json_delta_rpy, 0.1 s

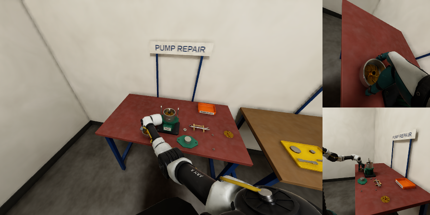R 649 -151 33, 0 -1 -100, 95 31 -1, 96, tips 14 -12 123, 23 106 124, 6 107 125, -10 40 66, -21 39 59. Base. Camera 73 -36 733, 73 -30 -62, -38 -92 0

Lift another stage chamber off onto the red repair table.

{"arm": {"position": {"x": 0.1, "y": -0.3, "z": 7.5}}}
